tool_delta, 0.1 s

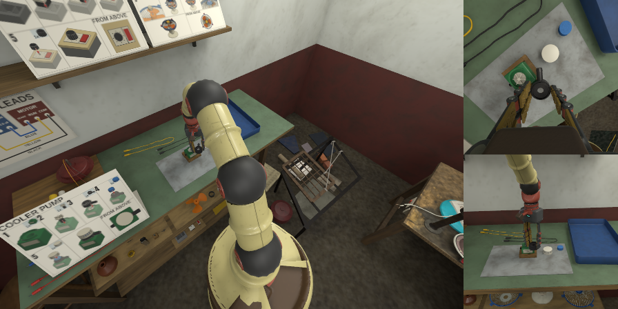R -199 827 709, 0 100 0, 100 0 8, 45. Camera 926, 0 78 62, 100 0 0

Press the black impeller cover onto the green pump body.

R512472499500500547490
